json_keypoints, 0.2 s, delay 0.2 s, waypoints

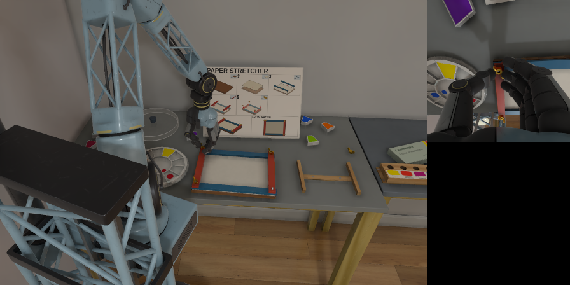R 548 43 68, 0 1 -100, 19 -98 -1, 11, tips 0 -18 176, 30 16 178, 0 16 178, -30 16 179. Base. Camera -348 -398 864, 72 31 -62, 40 -92 0
{"arm": {"points": [547.8, 42.0, 187.6, 544.6, 58.4, 67.7, 550.6, 27.6, 67.5], "thumb": [0.0, -18.4, 176.1], "index": [30.3, 16.0, 177.7], "middle": [0.0, 16.2, 178.1], "ring": [-30.3, 16.1, 178.5]}, "base": [0.0, 0.0, 0.000]}

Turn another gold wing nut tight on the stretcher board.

{"arm": {"points": [547.0, 42.5, 192.2, 552.2, 57.8, 72.3, 542.1, 28.9, 72.1], "thumb": [0.0, -18.2, 175.8], "index": [30.3, 15.7, 177.6], "middle": [0.0, 15.0, 178.3], "ring": [-30.3, 15.7, 177.9]}, "base": [0.1, 0.0, 0.000]}
